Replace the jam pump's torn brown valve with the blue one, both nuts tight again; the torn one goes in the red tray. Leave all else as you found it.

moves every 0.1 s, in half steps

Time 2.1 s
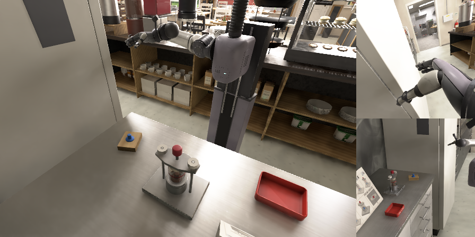C536 R441553471426541447442500581080t513490603i518589604m503590605r489590602e476553545

R501498498
hold
Ri501500500r500491501
Rm501500500r500464495
Ri502500500m502500500r502447473
Rr502457456
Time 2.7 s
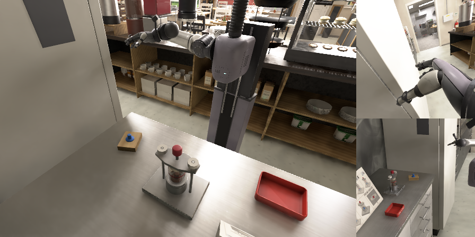C536 R441553471426541447442500581080t513490603i519589604m504590605r489565601e476553545

Rr502481464
Rr501496482
Rr500499494
Rr500500495
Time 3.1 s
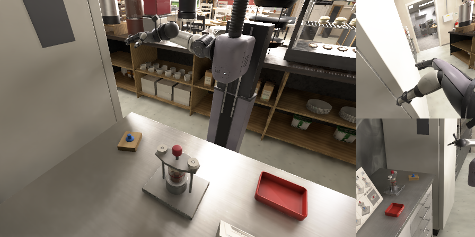C536 R441553471426541447442500581080t513489603i520589604m505590605r492533560e476553545

R503494499
R503480499e500482500
R503462499e500464500
R502448496e499450502
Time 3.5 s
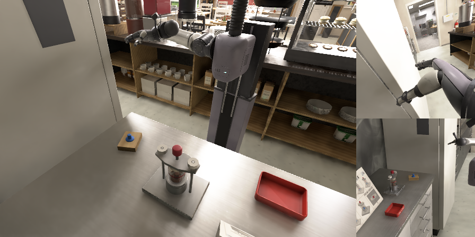C536 R441550471426541447442500581080t513489603i520589604m505590605r491534556e476550545

R504448497e500450500
R501456498e500458500
R501474498
hold
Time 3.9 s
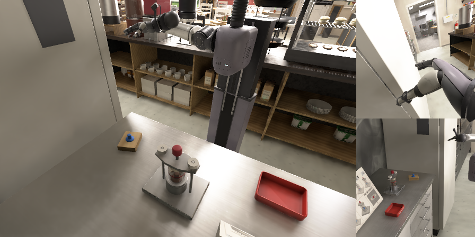C536 R441542471426541447442500581080t513489603i520589604m505590605r491534556e476542545

hold
hold
hold
hold
B503505504
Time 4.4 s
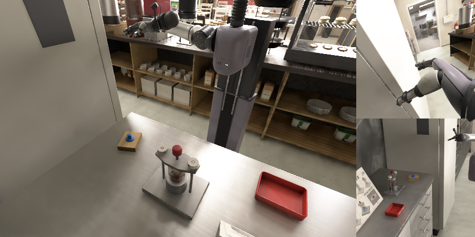C536 R441542470426541447442500581080t513489603i520589604m505590605r491534556e476542545

B511515514
R503498493 B519528525
B526539534
B530546540
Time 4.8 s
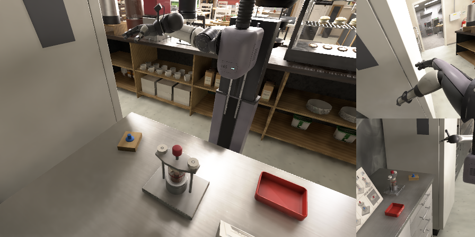C536 R448542445430541441435500576080t513489603i520589604m505590605r491534556e476541526

B532549542
B531548541
B528543538
B522534531
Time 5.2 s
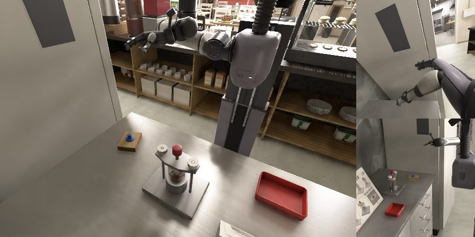C536 R461542407438541433427500568080t513489603i520589604m505590605r491534556e479542491

B515523521
B507510509
hold
hold
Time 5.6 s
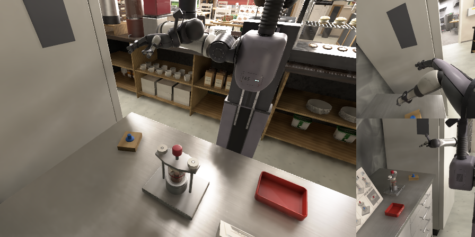C536 R464542400439541432425500566080t513489603i520589604m505590605r491534556e481542480

hold
hold
hold
hold
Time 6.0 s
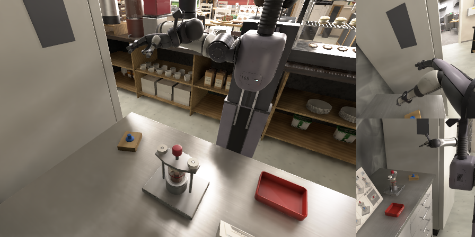C536 R464542400439541432425500566080t513489603i520589604m505590605r491534556e481542481

hold
R504502491504496500500t500503501i500495501m500497500
R510506476510492498500t500511501i500486501m500488500
R516512452517486497500t500512501i500486501m500488500e498456472
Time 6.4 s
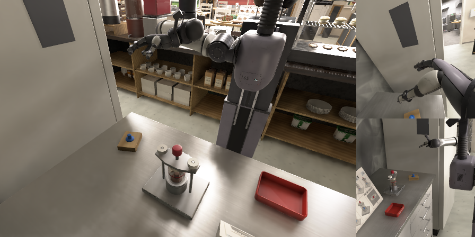C536 R465543398442544431423498564071t513496605i520579606m505582605r491534556e481540480

R521514434524482496500t500513500i500489500m500488500e497444456
R522514422529476494500t500511500i500489500m500488500e499440446
R523510420532474493500t500512500i500491500m500488500e502440445
R523506425532472493500i500497500m500497500
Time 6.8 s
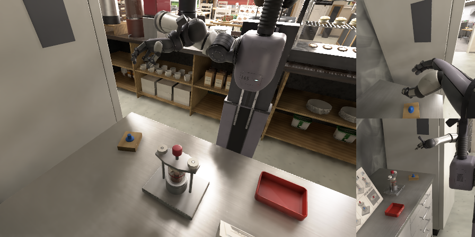C536 R468546386451556433416491554047t513509605i520567606m505569605r491534556e481529471

R524504427532472493500t502526495i499489498m500489497r500500498
R522502426532472493500t500501500i500499500m500499500r500501500
R521502424532472493500t501517495i499489498m500488497r500500499
R522500422532472493500t499490501i501504500m500502501r500500501
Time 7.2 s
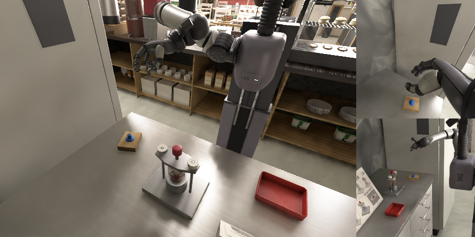C536 R473547371466572440407485534021t513525602i519559605m505560604r491534555e483520461

R525500421532472493500
R526500419532472493500i501506501
R526502419534472494500t500495501
R522508422534474494500
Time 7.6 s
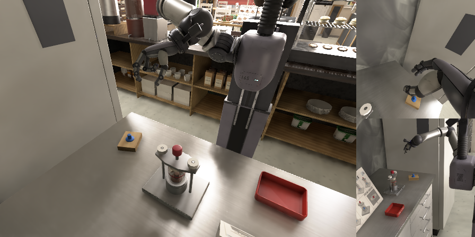C536 R477548357479585452402484514038t513514604i520565605m505565605r491534555e487513449

R521512426532474493500
R521520430532474493500
R521526434532472493500
R520532436531472495500
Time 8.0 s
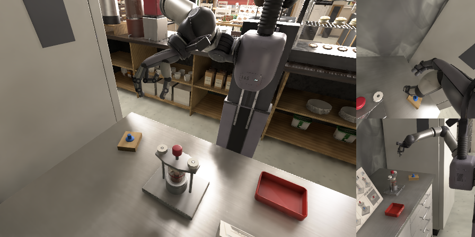C536 R481553345489594468401487495038t513514605i520565605m505565605r491534555e491511436

R520538441529472494500
R517546446532474493500
R516552450532474493500
R513556455531474495500
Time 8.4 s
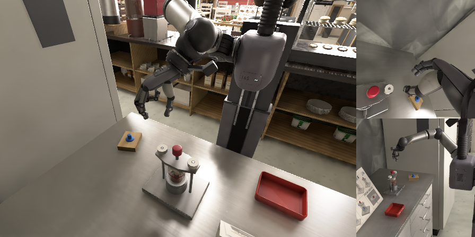C536 R484561336497599487403494477038t513514605i520565605m505565605r491534555e495513424

R512556461527476495500
R511546472521480497500
R509532482515486496500
R506516492
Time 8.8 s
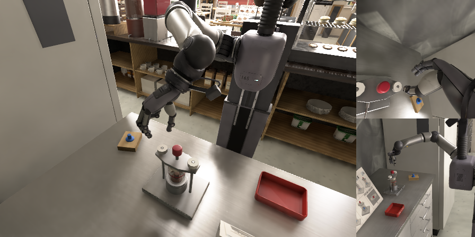C536 R485569332500600499406499466038t513514605i520565605m505565605r491534555e497518416

hold
hold
hold
hold
hold
R503498499
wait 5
R504496502
hold
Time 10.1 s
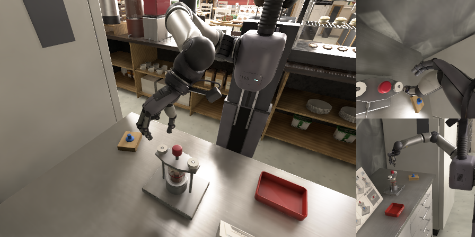C536 R485570331500600500406500465038t513514605i520565605m505565605r491534555e497518415

hold
hold
R505510504
R505526507
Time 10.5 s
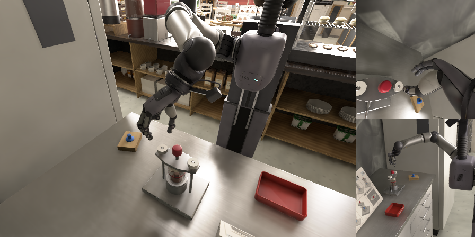C536 R486570331500600500406500465038t513514605i520565605m505565605r491534555e497518415

R506546512502502501500
R506558514
R506560512
R505552507
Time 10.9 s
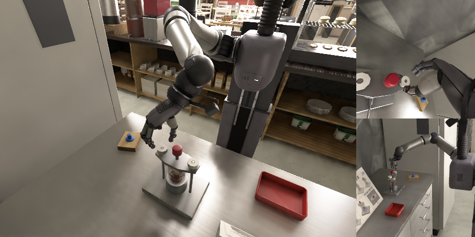C536 R486580334500600501406500466038t513514605i520565605m505565605r491534555e496521415

R503540504
R504534502
R504520502
hold
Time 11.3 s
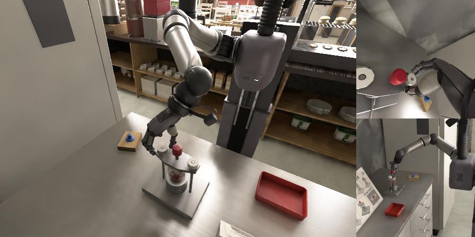C536 R486587334500600501406500466038t513514605i520565605m505565605r491534555e495523415

hold
R502498501t500505500i500496500m500496500
Rt500506500i500495500
Ri500495500m500495500
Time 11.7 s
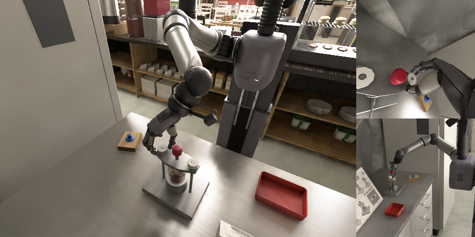C536 R486587334500600501406500466030t513518605i520561605m505561605r491534555e495523415

Rt500505500i500495500m500496500
Rt500504500i500495500m500496500
Rt500499500i500495500m500496500
Ri500499500m500496500
Rm500496501
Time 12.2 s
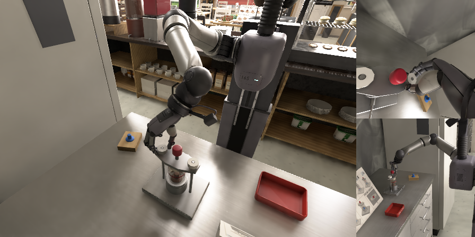C536 R486587334500600501406500466024t513519605i520557606m505556605r491534555e495523415

Rm500495500
Rt500506499i499496499m500498499
Rt501514497i499492498m500495497r500500498
Rt501517496i499491498m500494497
R504498500499496502500t502518495i499490497m500492496r500500497
R504498500499474502500t502517495
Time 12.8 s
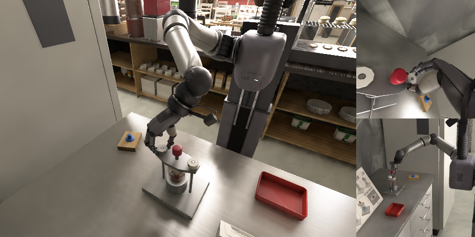C536 R486587334500600500407500464020t512522604i520555605m505554605r491534553e495523415

R504498500500450500500r500500498
R504498500500432500500m499493497r500500498
R504498500500426500500r500500498
R504498500500424500500
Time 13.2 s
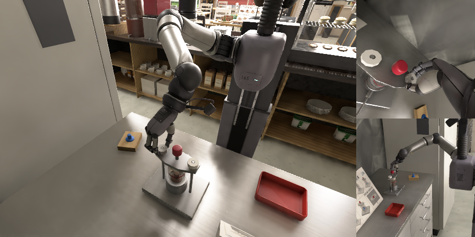C536 R486587334500600501425500434020t512522604i520555605m505554605r491534551e490524422

R504498500500430500500r500501498
R504498502498452499500
R504498502498476499500r500501498
Rt502517495i498489497r500501498
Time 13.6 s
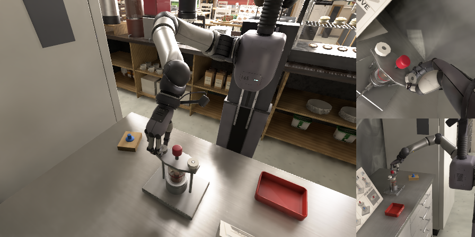C536 R486587334500600500450500413020t513522604i520556605m504554605r491535548e486526427

Rt502519494i498488496m500491497
Rt503522492i498486495m500490496r500501499
Rt503523492
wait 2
R498494490t502517495i498489497m500492497
R490492480t501506499i499496499m500497499
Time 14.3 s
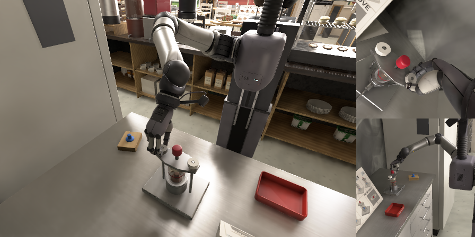C536 R486587334500600500450500413019t512522604i520555605m504553605r491536547e486526427

R478492481t500500499i500501500m500501500
R466494483t500501499i501504500m500504500
R460498481500502500500t500503499i501507501m500506501
R463498475t499506499i500506500m500506500
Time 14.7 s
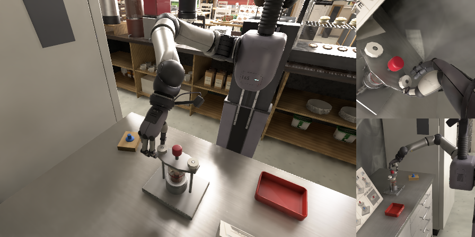C536 R482586331500600500450500413033t512510605i521557605m504556605r491536547e486527425

R479498465t501504499i500507500m500509500r500499504
R497498461501502503500t503504500r500498505
R517498464501504503500m501505501r500498506
R530498475r500499504
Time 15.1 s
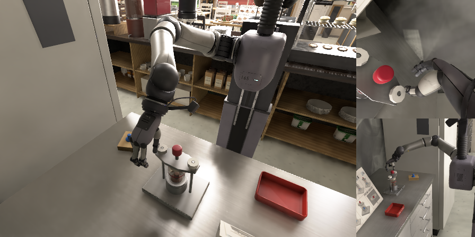C536 R480586325500600501450500414036t512515604i521564605m505564605r491534552e489529419

R535498492i499501500r500500503
R537498507t501498500r500500502
R532496522498502499500
R524498534t500496500
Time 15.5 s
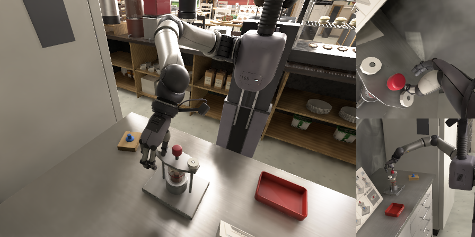C536 R485586324500600500449500414034t513518604i520564605m505565606r491534555e490527419

R507498541500502500500t499494501
R489500541t497492501
R472500531t495492501
R461500517500502500500t492494500
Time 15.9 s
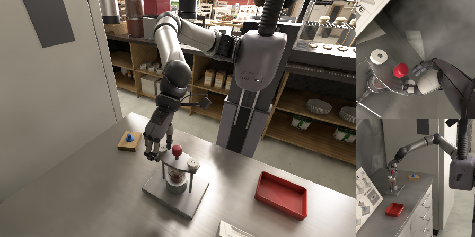C536 R486586330500600500448500415038t519514605i520565605m505565606r491534555e487526424

R458500500500502500500t491499500
R462500482t491504499
R478500467t495507499
R497500461500502500500t500506500
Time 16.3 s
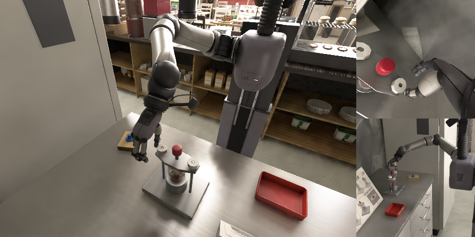C536 R478586329500600500447500415042t509510604i520565605m505565606r491534555e487528423

R516498468t503504500
R527498476t504502500
R536498491499502502500
R539498506t504499501
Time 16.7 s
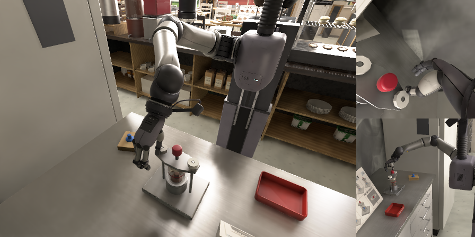C536 R482586324500600500446500416035t510517604i520565605m505565606r491534555e490528418

R536498522t505497501
R526500533500502500500t504494501
R508500539t502492501
R489500541t499491501
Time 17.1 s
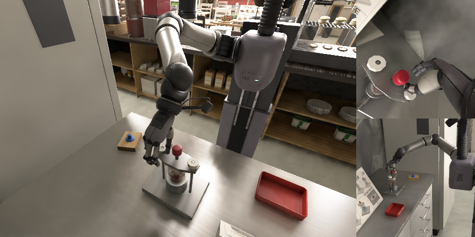C536 R486586327500600500445500416033t517519604i520565605m505565606r491534555e489525421

R474500532500502500500t496492501
R464500520t494494500
R460500500502502501500t492498500
R463500484t491503499
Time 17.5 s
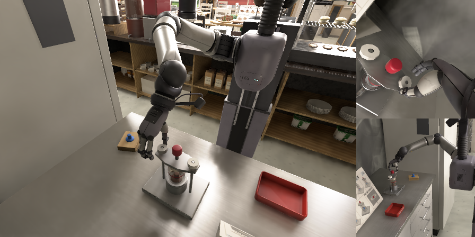C536 R481586331500600500444500417047t515505605i520565605m505565606r491534555e487526425

R477500469500502500500t494507499
R494498462t497509499
R515498465t500507500
R528498474t502506500
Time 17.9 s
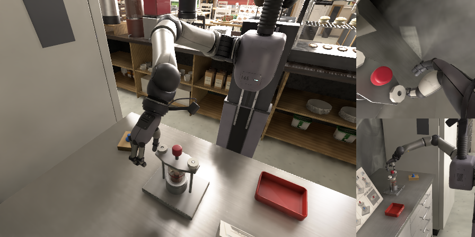C536 R479586325500600500444500417039t508513604i520565605m505565606r491534555e489528419

R537498489499502502500t504504500
R540498504t505501501
R535498519t504498501
R526498533500502500500t504495501
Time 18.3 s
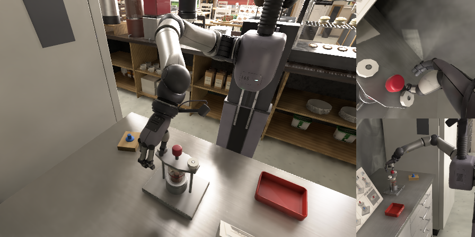C536 R485586325500600500443500418030t512522604i520565605m505565606r491534555e491526418

R509500540t503492501
R495500542t499490501
R489500532t496489501
Rt493491501
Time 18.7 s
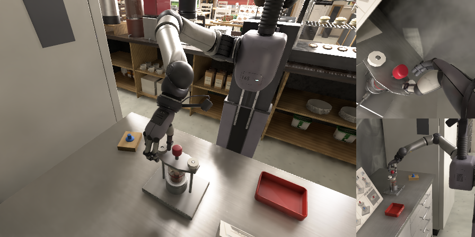C536 R486586330500600500442500418038t520514605i520565605m505565606r491534555e489524423

Rt491495500
Rt492499499
Rt495501499
Rt497503499
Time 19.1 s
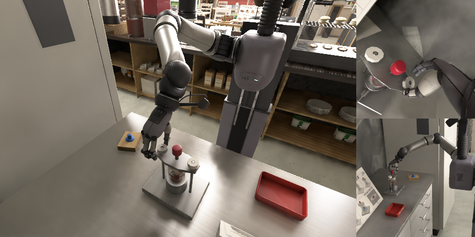C536 R485586331500600500442500418043t510509604i520565605m505565606r491534555e488524424

Rt499504500
Rt500504500
Rt501505500
R498498499t501505500
R486498502t502506500
R474498503t502507500
